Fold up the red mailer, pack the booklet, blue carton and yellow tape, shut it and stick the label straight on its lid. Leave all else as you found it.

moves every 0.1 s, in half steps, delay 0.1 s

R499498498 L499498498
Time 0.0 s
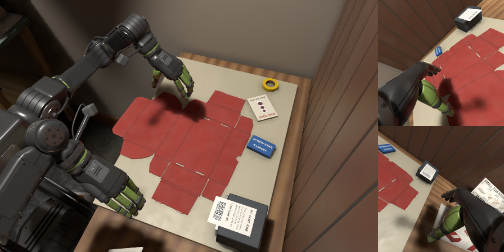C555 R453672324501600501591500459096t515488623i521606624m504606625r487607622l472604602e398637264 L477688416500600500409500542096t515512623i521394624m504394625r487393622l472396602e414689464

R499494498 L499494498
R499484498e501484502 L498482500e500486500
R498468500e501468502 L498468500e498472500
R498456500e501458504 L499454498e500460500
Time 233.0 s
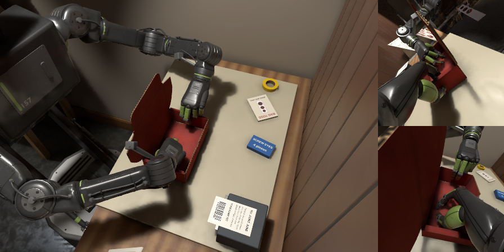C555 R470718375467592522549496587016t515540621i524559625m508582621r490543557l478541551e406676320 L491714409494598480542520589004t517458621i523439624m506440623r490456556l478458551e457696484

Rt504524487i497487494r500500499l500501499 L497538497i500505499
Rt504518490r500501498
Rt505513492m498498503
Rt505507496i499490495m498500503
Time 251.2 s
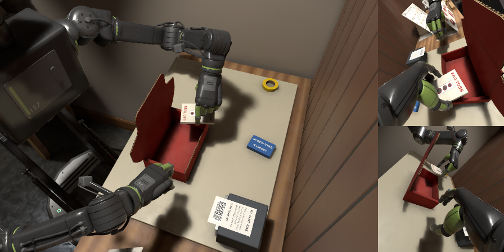C555 R473692338515596522556474579061t515509624i523585626m506584625r490540566l478539559e383671291 L498692397483599502511500599048t515498625i515415626m506455563r490458556l478458551e477683474

L442498470500552500500e516492457
L445498473500548500500e516486464
L465496484500530500500
hold
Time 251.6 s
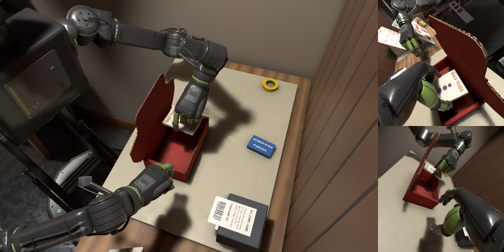C555 R473692337515596522556474579061t515509624i523585626m506584625r490540566l478539559e383671291 L487692392485599508545500590048t515498625i515415626m506455563r490458556l478458551e480682465

L496498501
hold
L498504501500500500500
L496532499
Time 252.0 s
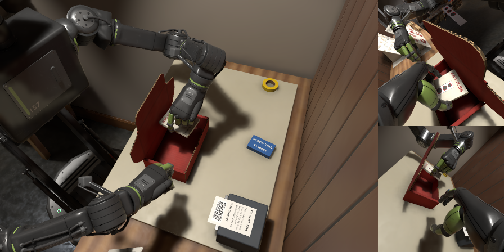C555 R473692338515596522556473579061t515509624i523585626m506584625r490540566l478539559e383671291 L484692390485599509552500585048t515498625i515415626m506455563r490458556l478458551e481682464

L493562498501500502500
L496576499
L498576501
L498568501
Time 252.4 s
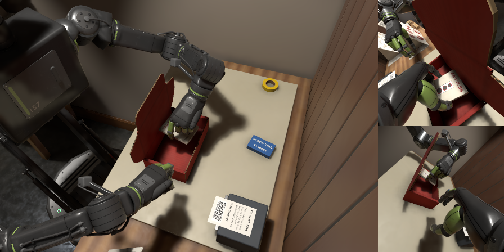C555 R473692337515596522556473579061t515509624i523585626m506584625r490540566l478539559e383671291 L484704390484598509552500585048t515498625i515415626m506455563r490458556l478458551e478686466

L496558501
L496542499
L498530501t501486500i500513499
L498516501t500495500i500504500
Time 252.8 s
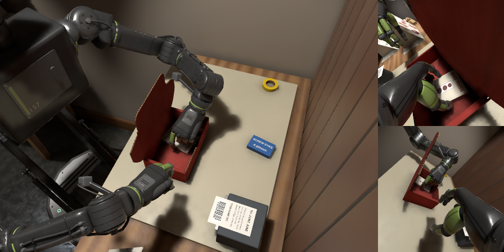C555 R473692337515596522556473579061t515509624i523585626m506584625r490540566l478539559e383671291 L484717390484598509552500585048t515498625i515415626m506455563r490458556l478458551e474691468

Lt500501500i500499500
Lt500503500i501497500
Lt500504500i501495500
L497502499502500499500t500507500i500487500m500501505r500500503l501502502
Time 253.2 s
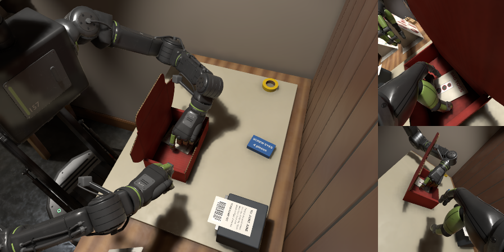C555 R473692337515596522556473579061t515509624i523585626m506584625r490540566l478539559e383671291 L484719390485598508552501585052t515501624i515413625m506455563r490458556l478458551e474692468

Lt500507500i500486500m500502507r500501504l500501503
Lt500501500i500487498m500502507r500500505l500502506
Li500497499m500500507r500502508l500501507
Lt500491502i500509502m500500504r500501505l501501504
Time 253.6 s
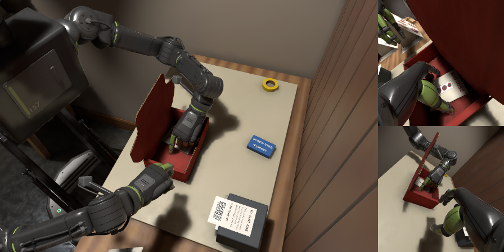C555 R473692337515596522556473579061t515509624i523585626m506584625r490540566l478539559e383671291 L484719390485598509552501585065t515508624i515400625m506457568r490458559l478460554e474692468

Lt500486502i500515502m500499499r500501500l501500499
Lt500481502i500519501m500500497
L499500503m500500497r500500497
L499496503i500511500m500500497r500500497l501499498
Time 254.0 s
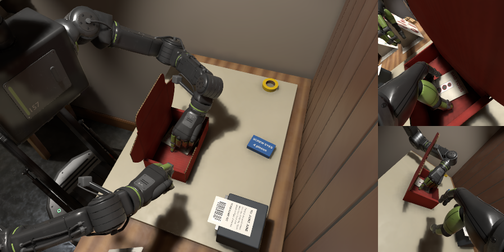C555 R473692337515596522556473579061t515509624i523585626m506584625r490540566l478539559e383671291 L484719390485598509552500585052t516500626i516410628m506456571r490460564l479461558e474692468

L499460503t500491500i501510500m500500497l501499498
L498416501t500496500i501506500m500500497r500500497l501499498
L498392501t500504499i500496499m500500497l500500498
L498398501t500507499i500493499m500499499r500499499l500499498
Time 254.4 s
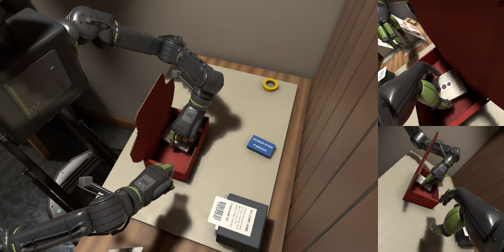C555 R473693337515596522556474579061t515509624i523585626m506584625r490540566l478539559e383671291 L484713390485598509552500585048t515497626i515412627m506456568r490460560l479460555e476689467

L497438499m500500502r500499502l500500501
L497478499i500494499m500500506r500500504l500501503
Lm500500506
L498498501m500500506
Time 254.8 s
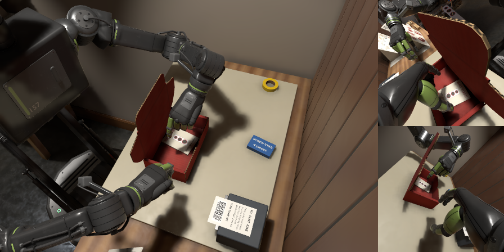C555 R473692337515596522556473579061t515509624i523585626m506584625r490540566l478539559e383671291 L484697390485598509552500585058t515504625i516404626m506456568r490459561l479460555e479684464

Lr500500502l500500502
hold
Lr500500502l500500502
Lr500500502l500500502
hold
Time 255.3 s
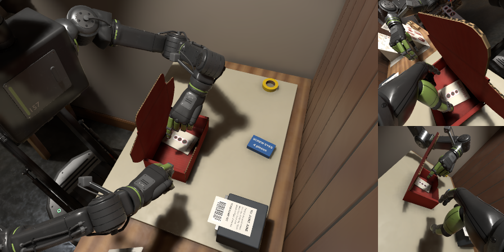C555 R473692337515596522556473579061t515509624i523585626m506584625r490540566l478539559e383671291 L484697390485598509552500585060t515504625i515402625m506456574r490460565l478461559e480684464

L499496498l501500501
hold
L498498501
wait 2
Lt500502500i501498500m500500507
